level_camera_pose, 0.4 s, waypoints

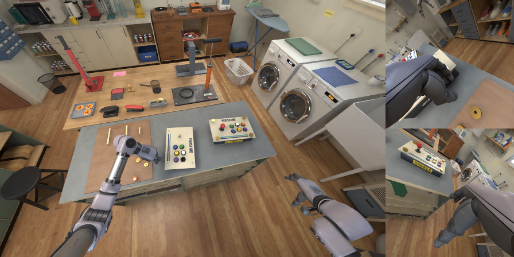R 459 661 81, 0 100 0, 20 0 98, 96, tips 15 -12 123, 26 105 124, 5 106 125, -16 106 122, -40 102 103. L -243 765 257, 0 100 1, -99 0 14, 30, tips 14 -24 125, 22 -69 125, 5 -69 126, -11 -40 66, -27 -38 59. Base. Head 11 57. Camera 855, 0 84 54, 100 0 0
R615665270500600500520500598096t500500500i500500500m500500500r500500500l500500500 L439691314500600501401500514030t500500500i500500500m500500500r500500500l500500500 B500500500 E500500

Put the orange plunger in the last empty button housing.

L412697292500600500402500519030r500499499 E499500
